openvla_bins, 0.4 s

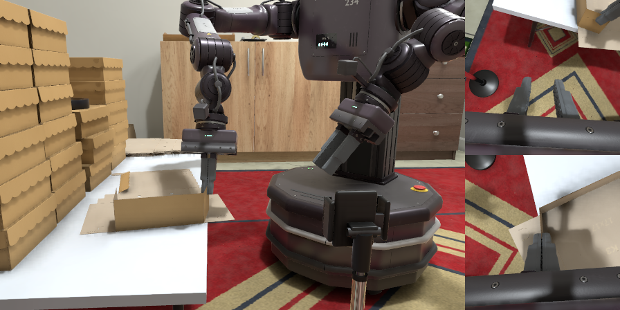R -52 69 779, -5 99 -10, -100 -4 9, 0. L 164 15 668, -61 79 9, -21 -27 94, 30. Camera 616, 0 -98 -22

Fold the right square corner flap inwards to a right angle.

112 128 126 129 41 102 5 128 128 128 128 128 128 69
